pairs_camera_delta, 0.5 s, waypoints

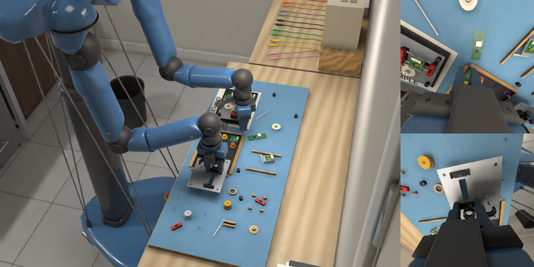R 50 123 1760, 9 68 72, -95 -16 27, 36. L 162 -30 1924, 6 72 69, 7 69 -72, 16. Base. Camera 1400, -7 -71 -70

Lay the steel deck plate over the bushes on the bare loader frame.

R: position x=+21 y=-77 z=+83 rotation rx=-1.8 ry=-0.5 rz=+0.7 grip=-36 | L: position x=+79 y=-69 z=+77 rotation rx=-1.7 ry=-22.6 rz=-21.6 | base forward=+0 left=+0 turn_left=+0.0
